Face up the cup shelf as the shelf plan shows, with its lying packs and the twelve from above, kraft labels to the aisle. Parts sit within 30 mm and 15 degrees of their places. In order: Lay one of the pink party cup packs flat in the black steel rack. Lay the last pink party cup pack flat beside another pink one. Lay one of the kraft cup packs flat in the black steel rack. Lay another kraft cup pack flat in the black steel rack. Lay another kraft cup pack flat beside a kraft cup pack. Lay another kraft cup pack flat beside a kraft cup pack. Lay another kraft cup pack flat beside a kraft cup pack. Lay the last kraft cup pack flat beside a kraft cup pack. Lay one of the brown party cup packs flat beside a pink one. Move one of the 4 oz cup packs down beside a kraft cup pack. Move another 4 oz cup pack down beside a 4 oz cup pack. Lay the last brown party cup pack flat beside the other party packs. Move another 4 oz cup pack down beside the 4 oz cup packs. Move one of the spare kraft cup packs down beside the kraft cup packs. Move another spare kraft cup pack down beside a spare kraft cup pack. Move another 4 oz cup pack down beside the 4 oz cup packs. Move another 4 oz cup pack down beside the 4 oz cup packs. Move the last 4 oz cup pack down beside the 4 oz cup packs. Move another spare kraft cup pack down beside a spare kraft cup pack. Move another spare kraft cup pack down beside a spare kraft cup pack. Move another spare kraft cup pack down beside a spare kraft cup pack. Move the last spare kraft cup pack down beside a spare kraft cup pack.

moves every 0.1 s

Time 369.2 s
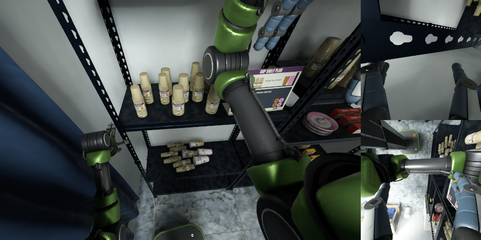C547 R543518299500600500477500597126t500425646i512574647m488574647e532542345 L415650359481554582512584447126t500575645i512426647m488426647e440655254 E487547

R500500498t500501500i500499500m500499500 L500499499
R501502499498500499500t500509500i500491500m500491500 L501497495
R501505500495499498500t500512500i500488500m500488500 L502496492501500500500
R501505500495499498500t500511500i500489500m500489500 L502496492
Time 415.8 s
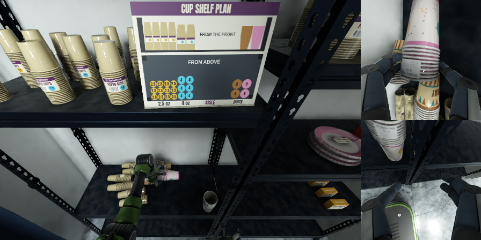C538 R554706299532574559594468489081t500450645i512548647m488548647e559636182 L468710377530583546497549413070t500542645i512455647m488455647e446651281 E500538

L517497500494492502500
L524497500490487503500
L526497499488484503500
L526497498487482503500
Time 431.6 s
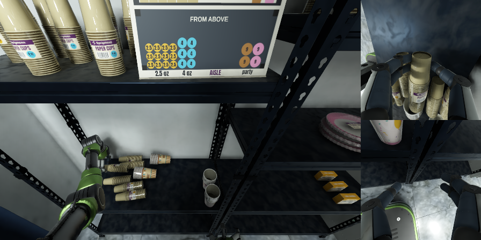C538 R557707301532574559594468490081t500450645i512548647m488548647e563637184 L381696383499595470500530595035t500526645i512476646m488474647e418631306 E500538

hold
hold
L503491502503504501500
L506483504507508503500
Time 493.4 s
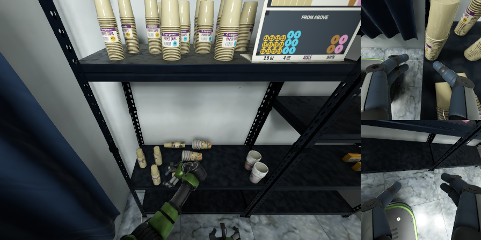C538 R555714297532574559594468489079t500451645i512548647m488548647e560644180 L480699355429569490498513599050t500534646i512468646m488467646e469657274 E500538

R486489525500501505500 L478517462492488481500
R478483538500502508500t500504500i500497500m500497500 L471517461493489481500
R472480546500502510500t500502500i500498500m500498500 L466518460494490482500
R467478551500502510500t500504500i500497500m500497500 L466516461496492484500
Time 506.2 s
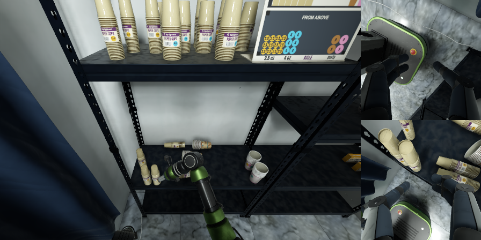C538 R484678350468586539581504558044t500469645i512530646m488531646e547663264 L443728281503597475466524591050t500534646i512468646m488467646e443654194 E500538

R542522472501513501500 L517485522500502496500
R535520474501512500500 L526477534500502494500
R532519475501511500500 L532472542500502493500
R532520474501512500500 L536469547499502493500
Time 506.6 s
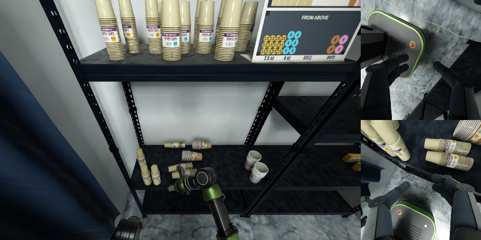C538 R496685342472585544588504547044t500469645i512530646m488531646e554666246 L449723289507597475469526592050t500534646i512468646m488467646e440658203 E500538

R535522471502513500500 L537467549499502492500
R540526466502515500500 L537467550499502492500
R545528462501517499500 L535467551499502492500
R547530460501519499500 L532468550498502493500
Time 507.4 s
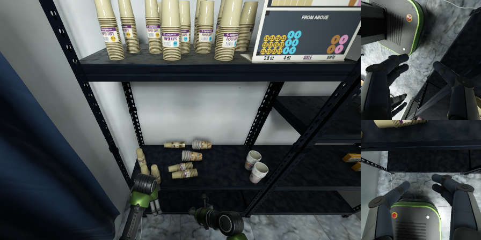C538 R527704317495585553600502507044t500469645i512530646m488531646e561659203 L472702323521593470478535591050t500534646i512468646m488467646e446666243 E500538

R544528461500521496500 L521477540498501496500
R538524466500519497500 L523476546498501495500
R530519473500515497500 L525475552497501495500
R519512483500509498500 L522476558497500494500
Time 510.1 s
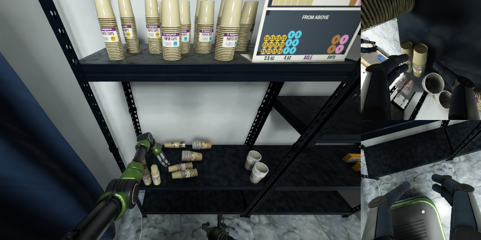C538 R544715303512585552598497481044t500469645i512530646m488531646e558649186 L478703390557575466486550585050t500534646i512468646m488467646e447637309 E500538

L514517491
L514518490500499500500
L513517491
L511515492
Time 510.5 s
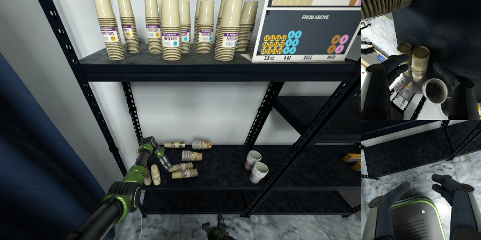C538 R544715303512585552598497481044t500469645i512530646m488531646e558649186 L482709387557575466485550585050t500534646i512468646m488467646e449639307 E500538

L509511494
L507508495
L505505497
hold
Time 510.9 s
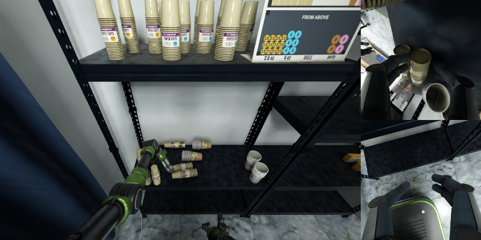C538 R544715303512585552598497481044t500469645i512530646m488531646e558649186 L485713385557575466485550585050t500534646i512468646m488467646e450640306 E500538

hold
Lt500496500i500504500m500504500
Lt500495500m500505500
Lt500495500i500504500
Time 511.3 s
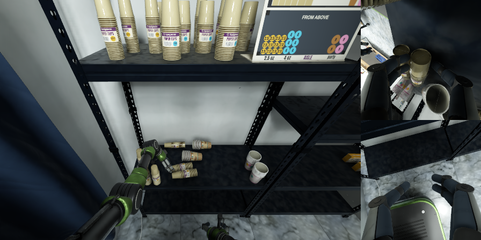C538 R544715303512585552598497481044t500469645i512530646m488531646e558649186 L485713385557575466485550585043t500530646i512470646m488471646e450640306 E500538

Lt500495500i500504500m500505500
Lt500495500i500504500m500505500
L499499499t500495500i500504500m500500501
Lt500499500i500500501m500501500
Lt500494498i500504499m500505498
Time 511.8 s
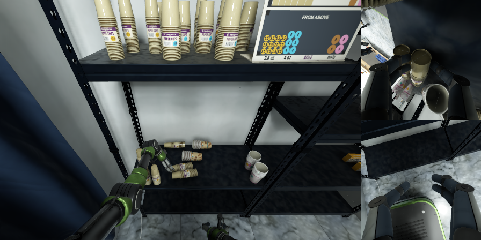C538 R544715303512585552598497481044t500469645i512530646m488531646e558649186 L485713385557575466485550585038t500527646i512473647m488472647e450640306 E500538

L500499499t500488496i500509498m500511497
Lt500484494i500512496m500513496
Lt500485495
Li500512497m500513497
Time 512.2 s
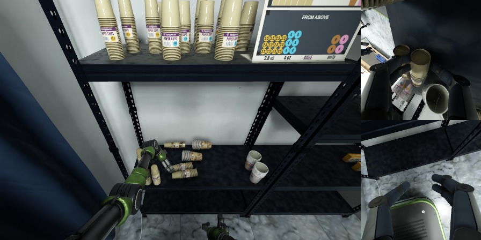C538 R544715303512585552598497481044t500469645i512530646m488531646e558649186 L485713385557575466485550585034t500525645i512473646m488473646e450640306 E500538

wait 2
L500493499
L500487499
L500480499
L500477499
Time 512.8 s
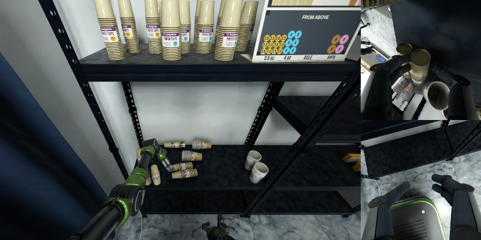C538 R544715303512585552598497481044t500469645i512530646m488531646e558649186 L485710385557575466485550585034t500525645i512473646m488473647e450641304 E500538

L500476500
L500478500
L500484499
L500490499
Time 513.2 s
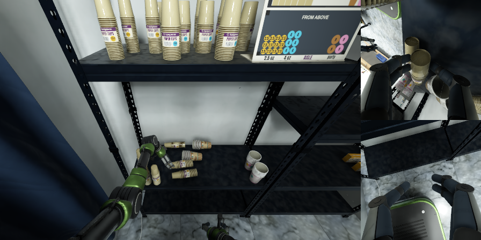C538 R544715303512585552598497481044t500469645i512530646m488531646e558649186 L485703385557575466485550585034t500525645i512473646m488473647e450642303 E500538

hold
hold
hold
hold
L505491498497497498500
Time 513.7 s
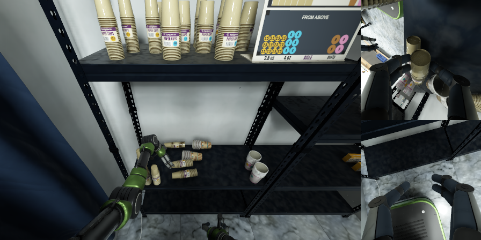C538 R544715303512585552598497481044t500469645i512530646m488531646e558649186 L485702385557575466485550585034t500525645i512473646m488473647e450642303 E500538

L511483497493493497500
L517477498489488495500
L520475500487485495500
L520477503486483494500
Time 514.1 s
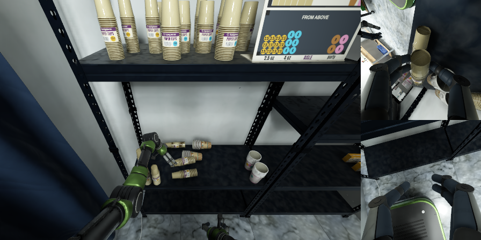C538 R544715303512585552598497481044t500469645i512530646m488531646e558649186 L489697384563570465480558579034t500525645i512473646m488473647e451641304 E500538

L520479506486482494500
L518483507486481494500
L516485507487480495500
L514487507487480495500
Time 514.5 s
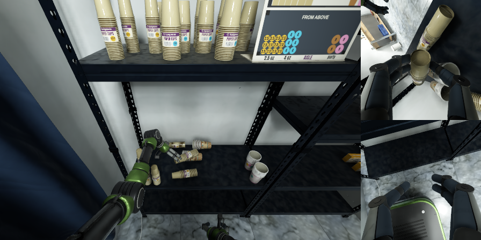C538 R544715303512585552598497481044t500469645i512530646m488531646e558649186 L496690386574560469469571563034t500525645i512473646m488473647e452639307 E500538

L512489506487480495500
L510491504487481494500
L509492503488481494500
L507493501488480494500
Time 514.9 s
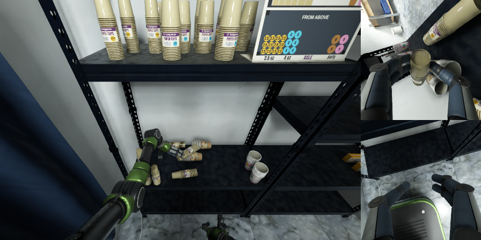C538 R543715303512585552598497481044t500469645i512530646m488531646e558649186 L501686389584550481460583540034t500525645i512473646m488473647e452639307 E500538

L505494500488480493500
L503494500488480493500
L503495499488481492500
L502495499488481492500
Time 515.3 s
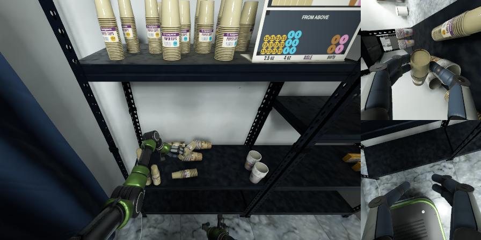C538 R544715303512585552598497481044t500469645i512530646m488531646e558649186 L502684390591541495460590518034t500525645i512473646m488473647e451642303 E500538

L502496498488481492500t500487496i500513496m500514496
L502496498489480492500
L502496499489480492500
L501495499489480492500
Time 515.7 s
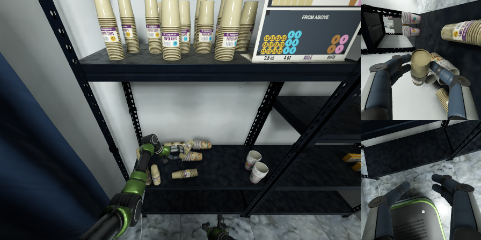C538 R544715303512585552598497481044t500469645i512530646m488531646e558649186 L503683390594534509466594500034t500525645i512474646m488473646e450647298 E500538

L501495499489481491500
L501495498489481491500
L501495498490481491500
L501495498490480490500
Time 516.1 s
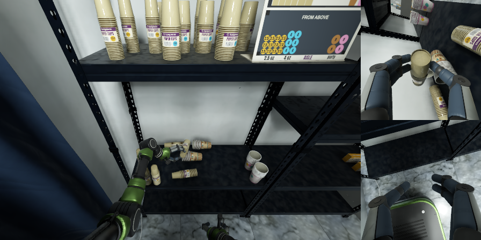C538 R544715303512585552598497481044t500469645i512530646m488531646e558649186 L504681390592527529479595478034t500525645i512474646m488474646e449651292 E500538

L500494499490480490500
L500495499490481490500
L500494499491482490500
L500494499491482491500
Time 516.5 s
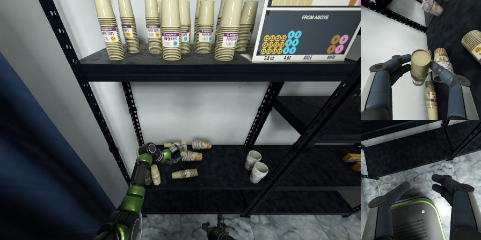C538 R544715303512585552598497481044t500469645i512530646m488531646e558649186 L504680391586521546496593464034t500525645i512474646m488474646e449655285 E500538

L500494499491482491500
L499494499492482491500
L499494499492482490500
L498494499492482490500
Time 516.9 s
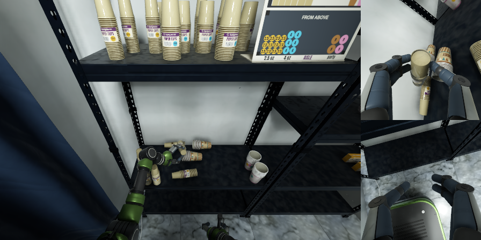C538 R544715303512585552598497481044t500469645i512530646m488531646e558649186 L503678391577518562515589456034t500525645i512474646m488474646e449658279 E500538

L497494499492481489500
L496493499492481489500
L496493498492481489500
L495492498492481489500
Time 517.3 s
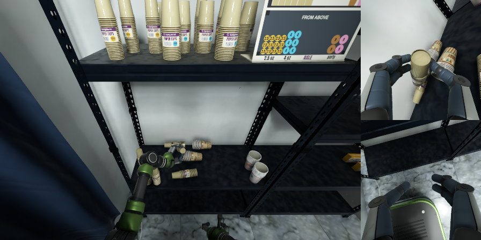C538 R544715303512585552598497481044t500469645i512530646m488531646e558649187 L502676391563516576535581453034t500525645i512474646m488474646e449661272 E500538

L493493498492480488500
L490493497492480488500
L488493497493480488500
L485493496493481488500
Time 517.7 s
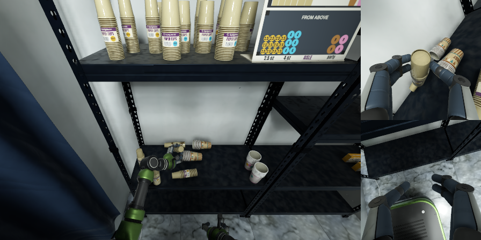C538 R543715303512585552598497481044t500469645i512530646m488531646e558649187 L498674391546517587556570456034t500525645i512474646m488474646e449663266 E500538

L482493495494481488500
L478494493494480488500
L476495491494480488500
L474496488495480488500
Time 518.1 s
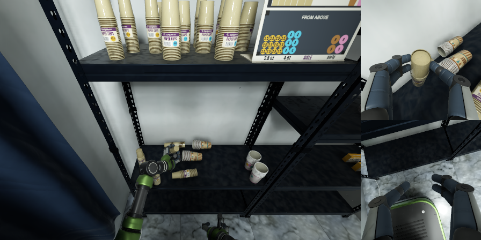C538 R544715303512585552598497481044t500469645i512530646m488531646e558649187 L491672389528519594574558466034t500525645i512474646m488474646e448664259 E500538

L474497485496481488500
L475498483497482489500
L477499481498484490500
L479500481499485491500
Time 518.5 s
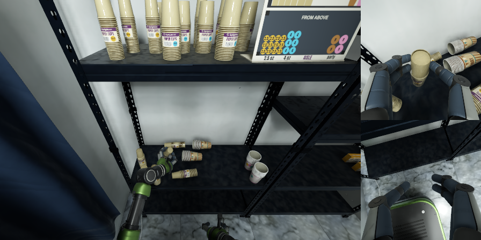C538 R544715303512585552598497481044t500469645i512530646m488531646e558649187 L482671385510521597587546481034t500525645i512474646m488474646e447666250 E500538

L480501481499486492500
L481501484499486492500
L482500486499486492500
L483500490498486492500t500487497
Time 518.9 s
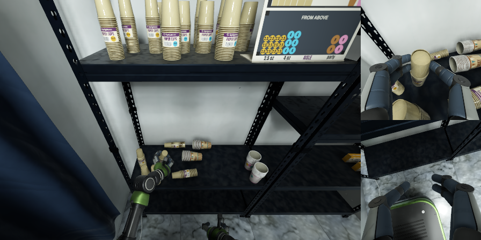C538 R544715303512585552598497481044t500469645i512530646m488531646e558649187 L475672379496522597593537495034t500525645i512474646m488474646e445666242 E500538

L483500494498485492500
L483501499497485492500
L483500503497485492500
L483500508497486492500
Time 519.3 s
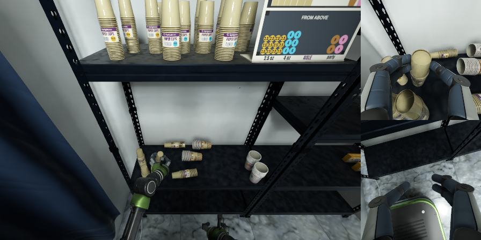C538 R544715303512585552598497481044t500469645i512530646m488531646e558649187 L469672378482527595595528510034t500526645i512475646m488474646e445666240 E500538

L484500512497486492500
L486500516497486492500
L487500518496487492500
L489499521496487492500
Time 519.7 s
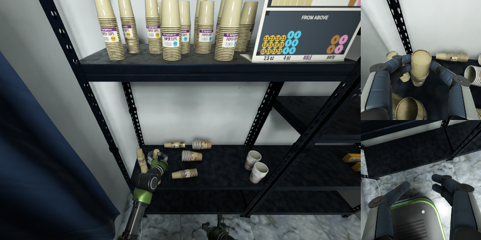C538 R544715303512585552598497481044t500469645i512530646m488531646e558649187 L464673382471532590595520523034t500526645i512475646m488474646e446666246 E500538

L489500523496486492500
L490500524496484492500
L490502523496482491500
L491503518496480490500
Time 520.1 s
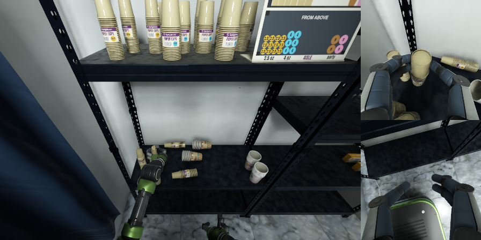C538 R544715303512585552598497481044t500469645i512530646m488531646e558649187 L460673391458540581591512541034t500526645i512475646m488474646e449665256 E500538

L491505513497479490500
L491507508498479490500
L491508505499479491500
L493508502499482492500
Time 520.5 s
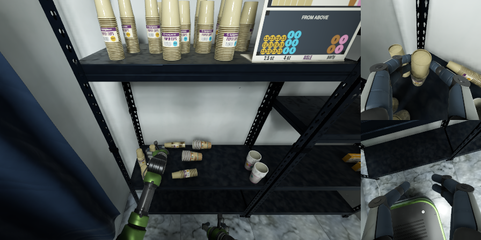C538 R543715303512585552598497481044t500469645i512530646m488531646e558649187 L457676394445548568579504561034t500526645i512475646m488474646e451663263 E500538

L494506501500485494500
L496504499500491496500
L498501499500495498500
hold
